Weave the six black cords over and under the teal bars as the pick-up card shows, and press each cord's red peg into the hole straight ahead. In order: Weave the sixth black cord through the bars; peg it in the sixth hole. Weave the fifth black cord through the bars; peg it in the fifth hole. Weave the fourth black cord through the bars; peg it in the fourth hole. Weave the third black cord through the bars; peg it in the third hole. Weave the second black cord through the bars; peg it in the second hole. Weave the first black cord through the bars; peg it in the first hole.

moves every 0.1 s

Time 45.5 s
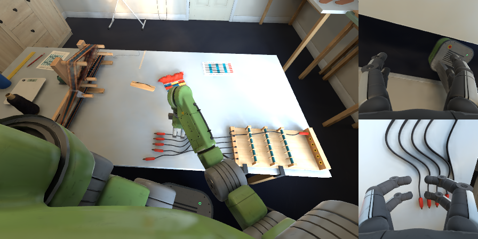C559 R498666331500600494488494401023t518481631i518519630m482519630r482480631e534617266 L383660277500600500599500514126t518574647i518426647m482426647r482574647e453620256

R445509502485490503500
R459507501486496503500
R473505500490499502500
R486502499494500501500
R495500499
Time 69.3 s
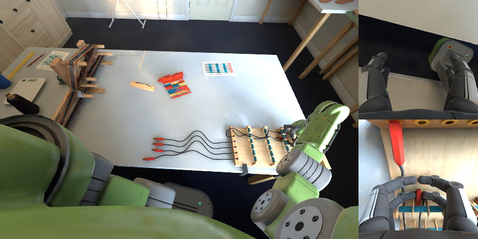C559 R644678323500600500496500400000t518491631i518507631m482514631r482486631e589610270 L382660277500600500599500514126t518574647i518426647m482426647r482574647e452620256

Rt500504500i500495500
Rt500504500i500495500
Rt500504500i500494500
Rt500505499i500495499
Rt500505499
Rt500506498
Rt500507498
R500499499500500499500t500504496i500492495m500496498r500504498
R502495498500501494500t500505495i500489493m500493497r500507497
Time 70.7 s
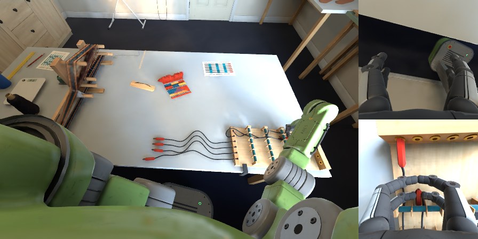C559 R647673322527596498494500400000t518494632i518505633m482512630r482488630e579616265 L382660277500600500599500514126t518574647i518426647m482426647r482574647e452620256

R503490498499500482500t500503498i500493496m500497499r500503499
R506490498499500484500t500503497i500494496
R512488499499500489500t500503497
R516486499500502497500t500503497
R513490498503510508500i500495496
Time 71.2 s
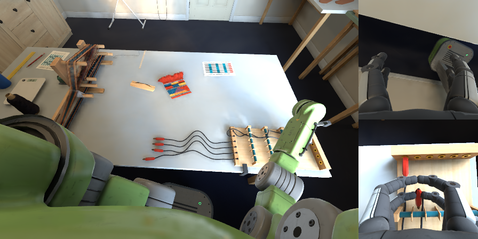C559 R652667321547588496493500400000t518493631i518504632m482512630r482488631e575618263 L382660277500600500599500514126t518574647i518426647m482426647r482574647e452620256

R508494498507518517500t500503498
R503496498510525523500
R501496498511529526500t500502498i500496497
R499496498511533523500
R499497497510537518500
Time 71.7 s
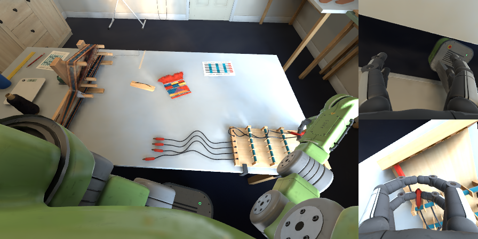C559 R653666321510599499448505415000t518492631i518505631m482512630r482488631e590609269 L382660277500600500599500514126t518574647i518426647m482426647r482574647e452620256

R498499497508540512500
R497499498506542506500
R496499498504542503500t500502498
R495499498503543503500i500497497
R496499499503543503500t500501499i500497498
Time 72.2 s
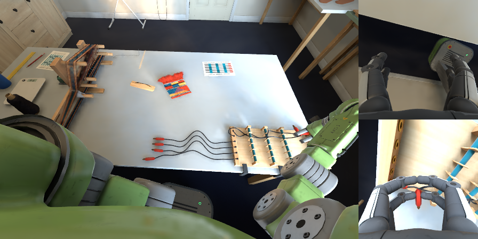C559 R651665320500600508403502474000t518492630i518504631m482512630r482488631e592612267 L382660277500600500599500514126t518574647i518426647m482426647r482574647e452620256

R497500499503543504500
R497500500503543504500t500501499i500497498
R497499500502543504500
R496499500502543505500
R496499500503543505500
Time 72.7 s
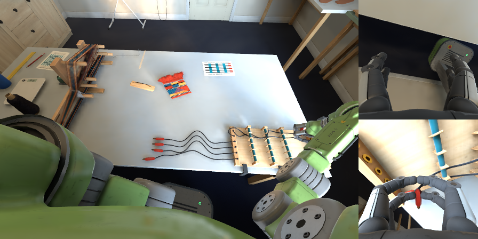C559 R650666320501599512413495550000t518492630i518504630m482512630r482488631e591616265 L382660277500600500599500514126t518574647i518426647m482426647r482574647e452620256

R497499500503543506500
R497499500503543506500
R498499501503543506500i500498498
R497501501504542507500
R499505501508539507500
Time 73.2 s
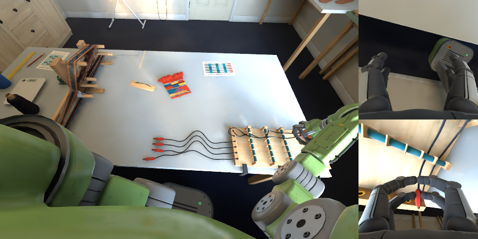C559 R649666321501599517474484595000t518492630i518505630m482512630r482488631e589620263 L382660277500600500599500514126t518574647i518426647m482426647r482574647e452620256

R500512499512533507500
R500518498514520505500
R501518498513508501500
R501512499509502499500
hold
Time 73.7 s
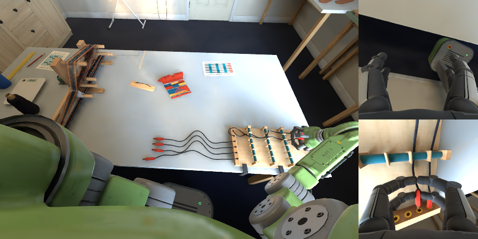C559 R649673322503593536506464593000t518492630i518505630m482512630r482488631e585628256 L382660277500600500599500514126t518574647i518426647m482426647r482574647e452620256

R499500500
R499500499501499500500
hold
R500499499500500500500
hold
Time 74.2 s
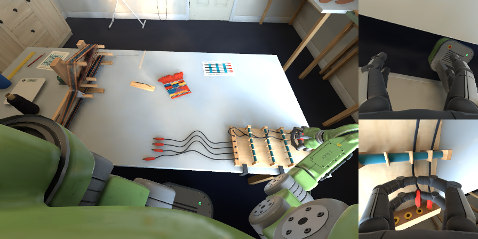C559 R649674322503593537506463593000t518492630i518505630m482512630r482488631e585629256 L382660277500600500599500514126t518574647i518426647m482426647r482574647e452620256

hold
hold
R503498499500499500500
R506497499
R508498499
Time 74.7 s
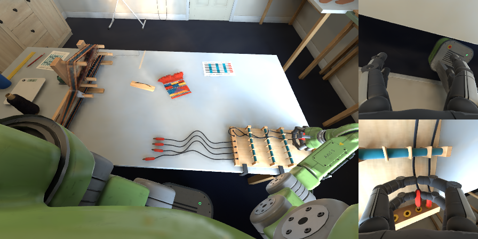C559 R651673322502593537505463593000t518492630i518505630m482512630r482488631e586628256 L382660277500600500599500514126t518574647i518426647m482426647r482574647e452620256

R507499499t500501499
R504499499
hold
hold
R506499499501500498500
R511499499501501496500
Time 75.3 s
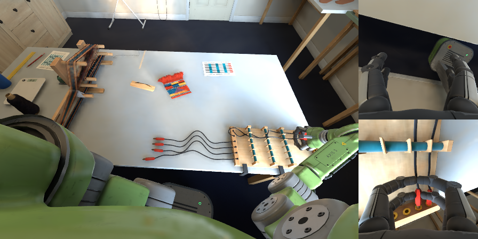C559 R653673322503593537505463593000t518492630i518505630m482512631r482488631e588627257 L382660277500600500599500514126t518574647i518426647m482426647r482574647e452620256

R514499498500502495500
R514499498500502496500t500502500i500497499
R512499499500501497500t500505499i500493497m500494497r500506497
R510499499500501497500t500506498i500492496
R509498499
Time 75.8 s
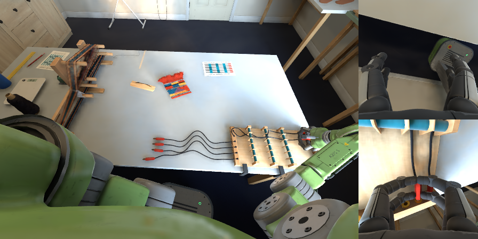C559 R659673322509592537505462592000t518493630i518504630m482512631r482487631e590627257 L382660277500600500599500514126t518574647i518426647m482426647r482574647e453620256

R510498498500500498500t500505498i500492497
R510498498t500506498i500491496r500507496
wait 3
Ri500490496
Rt500507497
R504498499
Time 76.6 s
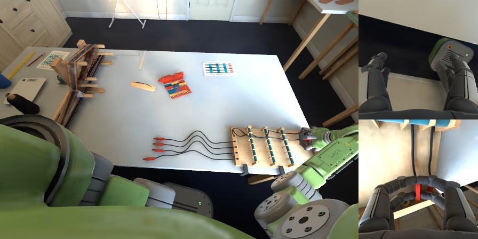C559 R661673321510592537505462593000t518493631i518504631m482512631r482487631e591626257 L383660277500600500599500514126t518574647i518426647m482426647r482574647e453620256

R501498499
R500498499t500504497i500494496m500496497r500505496
Rt500496498i500504498m500501498r500499498
Rt500488500i500513499m500506499r500494499
Rt500488500i500515500m500507500r500493500
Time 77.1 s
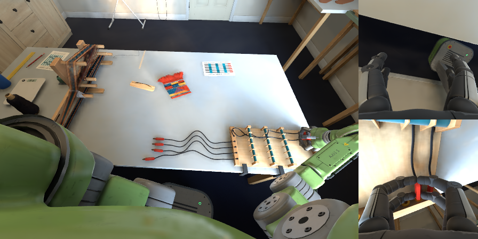C559 R660673321511592537504462593002t518489630i518507630m482513630r482486630e589627257 L382660277500600500599500514126t518574647i518426647m482426647r482574647e452620256

Ri500515501m500507501
Ri500509501m500504501
Ri500503500
Ri500499500
R498491499
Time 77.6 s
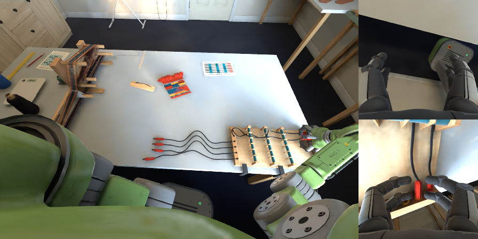C559 R660673321511592537504462593024t518480631i518521631m482520631r482481631e589627257 L382660277500600500599500514126t518574647i518426647m482426647r482574647e452620256

R497481499
R493475500499500500500
R488476500498499500500
R481482501495494500500
R474489502491488500500
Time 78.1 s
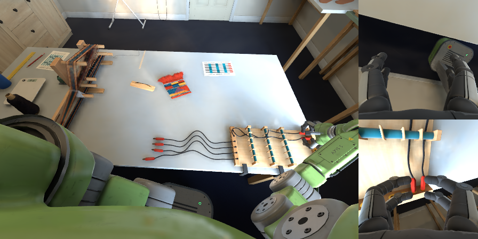C559 R656663322510593534501465594023t518480631i518519631m482520631r482480631e588625258 L382660277500600500599500514126t518574647i518426647m482426647r482574647e452620256

R461495503486481501500
R449499504481475501500
R439501505480470500500
R434501506481466500500
R431501505486464500500
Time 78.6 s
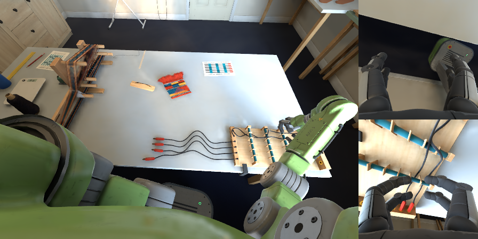C559 R629662323501600507458494590023t518480631i518519631m482520631r482480631e579622264 L382660277500600500599500514126t518574647i518426647m482426647r482574647e452620256

R430501504492464500500
R430501503497464500500
R431501503499464501500
R431501503499465501500
R431502502500465501500
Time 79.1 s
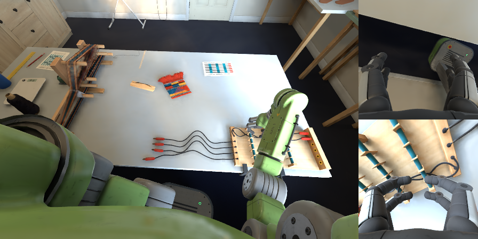C559 R593663326501600500412501548023t518480631i518519631m482520631r482480631e562622259 L382660277500600500599500514126t518574647i518426647m482426647r482574647e453620256

R431502501500465501500
R431501501500464501500
R431501500500465501500
R431501499500465501500e483496494
R431501499500465501500e484496497
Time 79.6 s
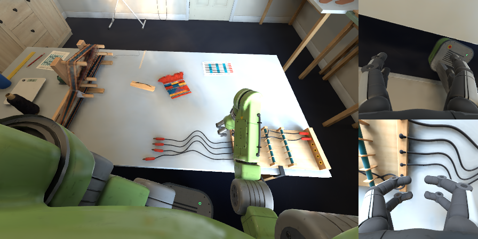C559 R557664327501600500401501487023t518480631i518519631m482520631r482480631e552623253 L383660277500600500599500514126t518574647i518426647m482426647r482574647e453621256

R431501498500465501500e485497500
R431502497500465501500e484498502
R431501497500464501500e483497506
R431501497500464501500e481496509
R431500496500464501500e479496511
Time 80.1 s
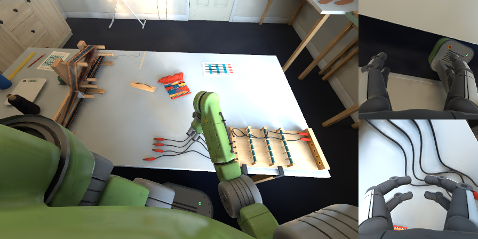C559 R522666326501600500428501430023t518480631i518519631m482520631r482480631e543622255 L382661277500600500599500514126t518574647i518426647m482426647r482574647e453621256

R431500495500464501500e477495512
R431501495500464501500e474494514
R431502495498466502500e470491517
R432503496495469503500e466488522
R436505497491477503500e463483529
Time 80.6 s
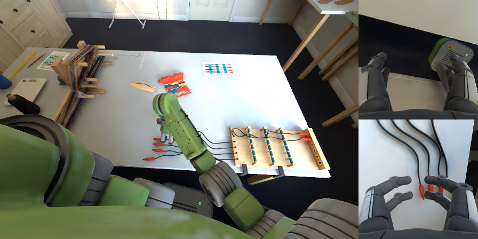C559 R486666325501600496482497402023t518480631i518519631m482520631r482480631e528617264 L383661277500600500599500514126t518574647i518426647m482426647r482574647e453621256

R441508499486487503500
R453508500485494503500
R467505500488498503500
R482503499493500502500
R493500499497501502500
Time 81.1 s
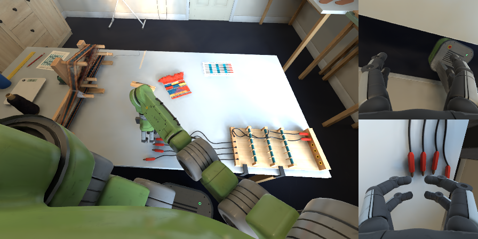C559 R465669324500597475495475403023t518480631i518519631m482520631r482480631e513607279 L383661277500600500599500514126t518574647i518426647m482426647r482574647e454621256

hold
R500499499
R500500499500500500500
hold
hold
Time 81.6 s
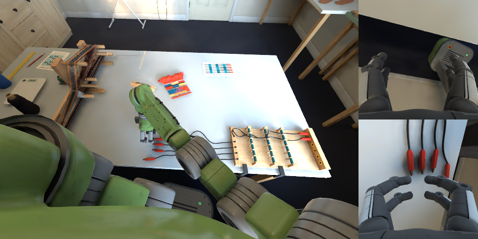C559 R464669324499597474494474404023t518480631i518519631m482520631r482480631e513607280 L383661277500600500599500514126t518574647i518426647m482426647r482574647e453621256

hold
hold
hold
R502499499
hold
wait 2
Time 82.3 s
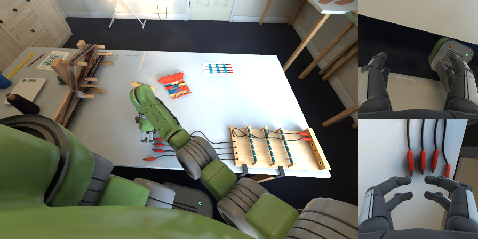C559 R464669324499597474494474404023t518480631i518519631m482520631r482480631e513607279 L383661277500600500599500514126t518574647i518426647m482426647r482574647e453621256

R501509501
R501519503
R501521503
R501516502
R501513500
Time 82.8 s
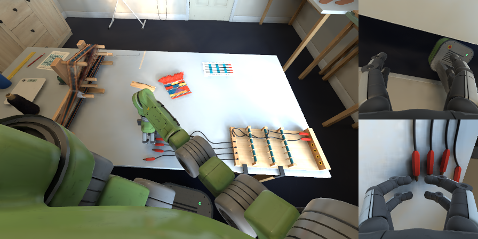C559 R465678325499597474494474404023t518480631i518519631m482520631r482480631e513609281 L383661277500600500599500514126t518574647i518426647m482426647r482574647e453621256

R501510499t500503500i500497500m500497500r500503500
R501506499t500502499i500498499m500498499r500502499
R501503499t500504498i500495498m500494498r500505498
Rt500500499i500499500m500499500r500501500
Rt500501500i500497499m500497499r500503499
Rt500502500i500497499m500497499r500504499
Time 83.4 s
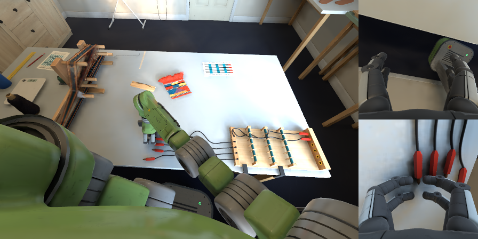C559 R464680326499597475494475403016t518483629i518516630m482516630r482484630e512610281 L383661277500600500599500514126t518574647i518426647m482426647r482574647e453621256

Rt500503499i500495498m500495498r500506498
Rt500503499i500495498m500495498
Rt500503499i500496499m500496499r500504499
Rt500503500i500497500m500497499r500503499
Ri500497500m500497500
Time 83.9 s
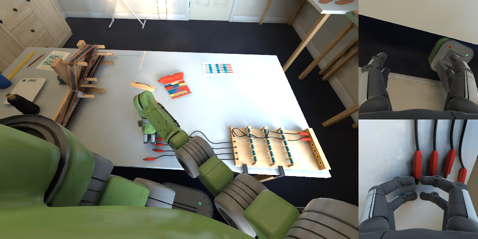C559 R465680325499597474494474404008t518487629i518511628m482510628r482490628e512610281 L383661277500600500599500514126t518574647i518426647m482426647r482574647e453621256

Ri500498501m500499501r500500501
R500499499i500498500r500500501
R500493499i500497500
R501484499t500501500
R502475500t500502500
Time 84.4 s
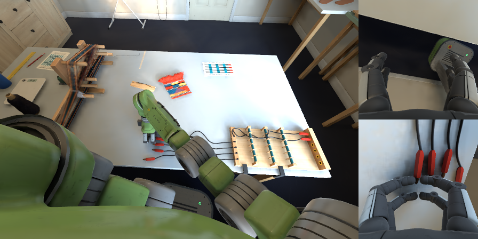C559 R465677325499597474494474404006t518488629i518510630m482509629r482491629e513609281 L383661277500600500599500514126t518574647i518426647m482426647r482574647e453621256

R504472499502500500500
R509475499506500500500t500502500m500499500r500501500
R517482497510500500500t500501501i500500502m500500502r500500502
R530488496514500499500t500504501i500497502m500497502r500503502
R543492495517500499500t500504501
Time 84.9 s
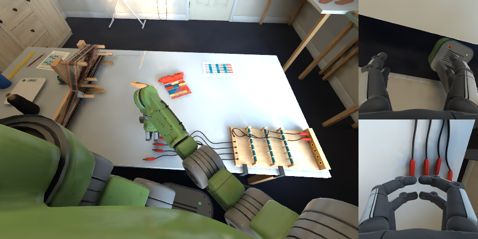C559 R472667325499599488494488401001t518491630i518508630m482509630r482491630e520612272 L383661277500600500599500514126t518574647i518426647m482426647r482574647e453621256

R556495495513500499500t500504500i500496500m500495500r500504500
R565497495506500499500t500500499i500498499m500498499r500502499
R548499496t500502499i500496498m500496498r500504498
R521501498
Ri500496498
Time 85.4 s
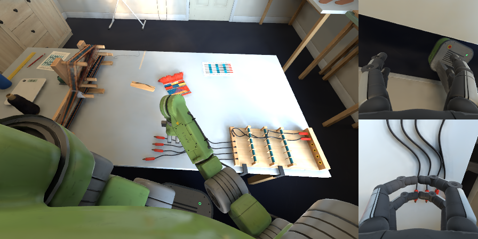C559 R494665324499600500494500400000t518493630i518506631m482506631r482494631e534619259 L382660277500600500599500514126t518574647i518426647m482426647r482574647e452621256

hold
R501500499
hold
hold
R491501501498501500500t500500499i500498498m500498498r500502498
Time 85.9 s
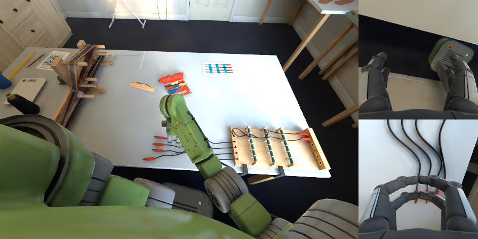C559 R495665324500600500494500400000t518493630i518506631m482506631r482494631e534618259 L383660277500600500599500514126t518574647i518426647m482426647r482574647e453621256

R479502503495502501500t500495499i500504499m500504499r500496499
R465503506492503501500t500489501i500512500m500511500r500489500
R456505507489503501500t500488502i500513500m500513500r500488500
R452506508488503501500t500492501m500510501r500490501
R454505508489504502500
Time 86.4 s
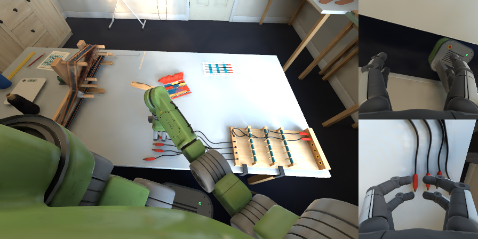C559 R477668326499599484489484402020t518481632i518517630m482518630r482483630e521612274 L383661277500600500599500514126t518574647i518426647m482426647r482574647e453621256

R464503505492504502500t500499499
R476502503495503502500
R488501501
R496500500499500501500
R499499499
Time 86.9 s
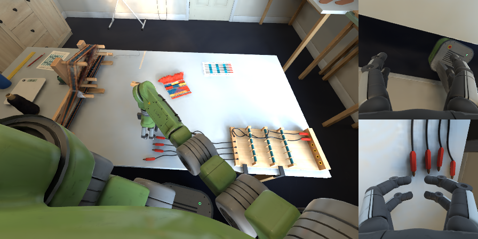C559 R465669328497597474486474404023t518480631i518519630m482519631r482481631e513607282 L383661277500600500599500514126t518574647i518426647m482426647r482574647e453621256

hold
hold
hold
R500510499501501501500
R500520500501502501500
R500522500
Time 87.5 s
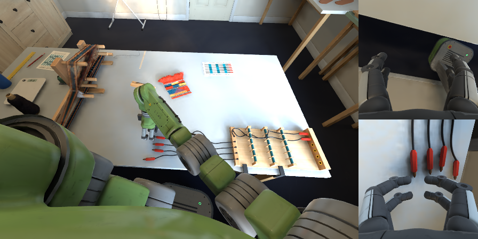C559 R465674328496597475485474405023t518480631i518519630m482519631r482481631e513609282 L383661277500600500599500514126t518574647i518426647m482426647r482574647e453621256

R500516500500501500500
R500512499
R500510499t500504500i500498500m500497500r500503500
R501506499t500502499m500498499r500502499
R501503499t500504499i500495498m500495498r500505498
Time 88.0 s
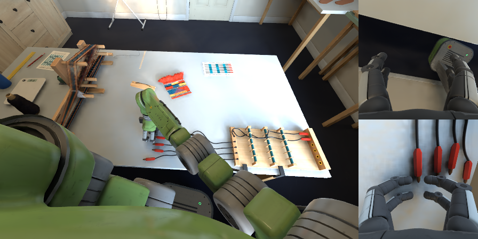C559 R464680329495597475484474405019t518483630i518518630m482518631r482482630e513610283 L383661277500600500599500514126t518574647i518426647m482426647r482574647e453621256

Rt500504498i500494497m500494497r500506497
hold
Rt500502500i500498500m500498500r500502500
Rt500502500i500498500m500498500r500502500
Rt500502500i500498500m500498500r500502500
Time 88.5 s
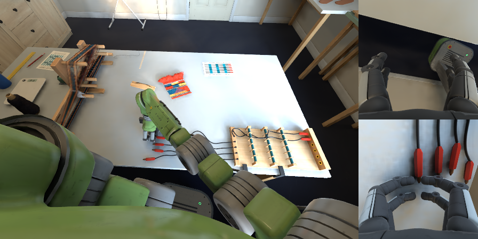C559 R464680329496597475484475405009t518487629i518512628m482512628r482488628e513610283 L383661277500600500599500514126t518574647i518426647m482426647r482574647e453621256

Rt500503500i500497499m500497499r500503499
Rt500503500i500497499m500497499r500503499
Ri500497500m500497500r500503500
Rt500502500i500497500m500497500r500503500
Rt500502500m500497500
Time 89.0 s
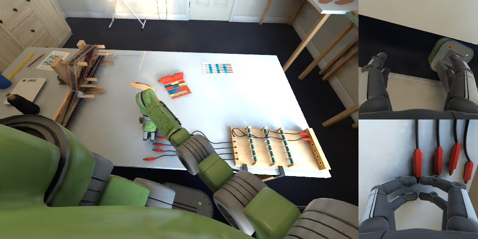C559 R464681329495597475484474405003t518490629i518509628m482508628r482492628e513610283 L383661277500600500599500514126t518574647i518426647m482426647r482574647e453621256

Rt500503500i500497500r500503500
R501498499i500496499m500498500
R501492499t500503499i500495499m500498500
R501485499t500504499i500494498m500497500r500503500
R502476499501500500500i500494497m500497499r500503499
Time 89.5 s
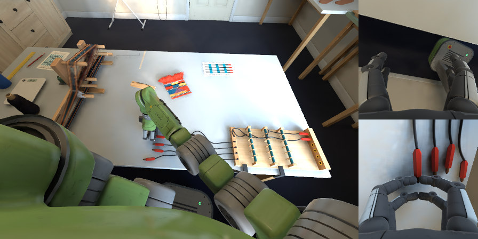C559 R464676329495597475484475405002t518491630i518509630m482506629r482493629e513610282 L383661277500600500599500514126t518574647i518426647m482426647r482574647e453621256

R504472499502500500500
R509475498506500499500t500504498i500493497
R517482497510499498500m500497499
R531488495515498497500
R544492493517498497500
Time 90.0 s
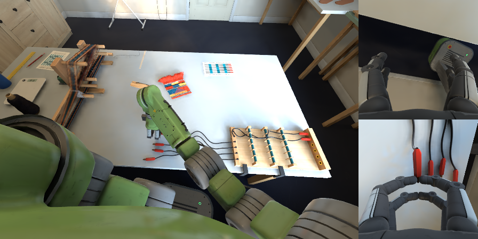C559 R474666328498600492485492401002t518491631i518509631m482506629r482493629e520613273 L383661277500600500599500514126t518574647i518426647m482426647r482574647e453621256

R557495492512498498500
R565497492505498499500
R569499492501497499500
R569501492500497499500
R569500492500497499500
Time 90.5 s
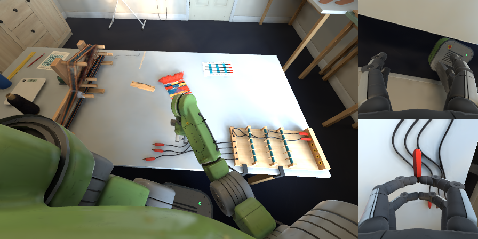C559 R507665324498600501489501401002t518491631i518509631m482506629r482493629e538621257 L382661277500600500599500514126t518574647i518426647m482426647r482574647e453621256

R570500492500497498500
R570500492499497498500e521494478 Le500501500
R570501492499498499500i500493495m500497498
R569501494500498499500
R568501495
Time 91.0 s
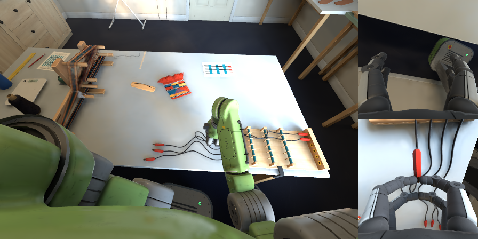C559 R543666320499600501494501400002t518491631i518509630m482506629r482493629e549620246 L382661277500600500599500514126t518574647i518426647m482426647r482574647e453622256

R567500496
R566501497
R565501497499500500500
R562501497500500502500
R552499497501499508500
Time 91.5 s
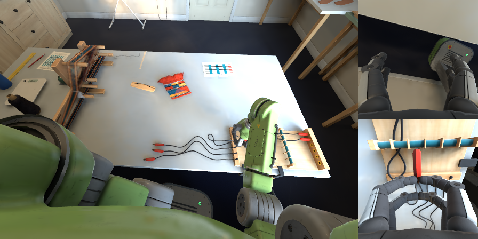C559 R575666319496600501494501400002t518491631i518509630m482506629r482493629e554618246 L382661277500600500599500514126t518574647i518426647m482426647r482574647e453622256

R541498497501499515500
R533497497501499522500
R529496497502498525500
R525496497502498523500
R520496498502499519500
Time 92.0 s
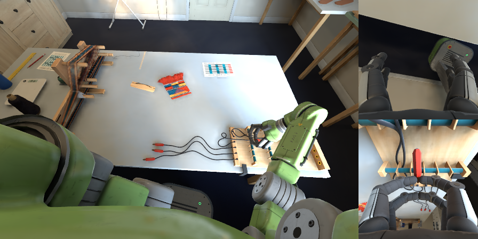C559 R589664317457590503496501400002t518491631i518509630m482506629r482493629e567613254 L382661277500600500599500514126t518574647i518426647m482426647r482574647e452622256

R511497498501500511500
R504498498501500504500
R500499499500500501500
hold
hold
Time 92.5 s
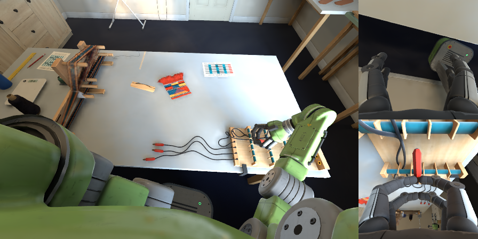C559 R591664317451587503496502400002t518491631i518509630m482506629r482493629e572611257 L382661277500600500599500514126t518574647i518426647m482426647r482574647e452622256

R500500499
hold
hold
R499499499
hold
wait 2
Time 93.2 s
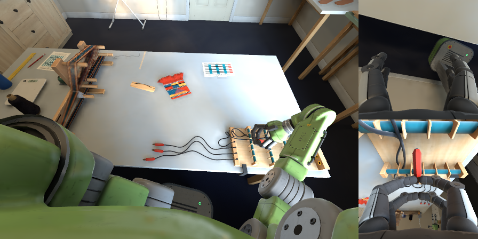C559 R591664317451587503496502400002t518491631i518509630m482506629r482493629e572611257 L382661277500600500599500514126t518574647i518426647m482426647r482574647e452622256

R505507500499501501500
R511514501498503502500
R515514500
R515511499
R513509499500501496500
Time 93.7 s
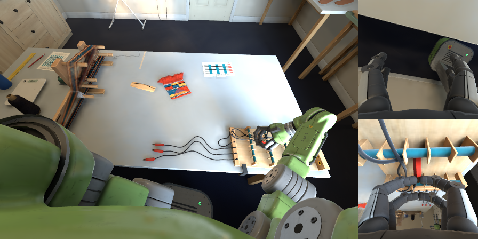C559 R597670317449586503493500400002t518491631i518509630m482506629r482493629e576612259 L382661277500600500599500514126t518574647i518426647m482426647r482574647e452622256

R509509499500500491500
R505509498499500486500
R503509498499500482500
R502509499499500481500t500505498i500494497r500504499
R502509500499500481500
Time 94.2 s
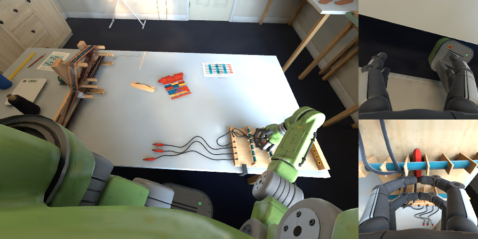C559 R601675317475597501493499400002t518491631i518509630m482506629r482494629e570617256 L382661277500600500599500514126t518574647i518426647m482426647r482574647e452622256

R502509499499499481500
R503508499500499482500
R505506499500500486500
R507504499500500491500t500505497i500493496m500496498
Rt500501498i500497498m500500499r500499500
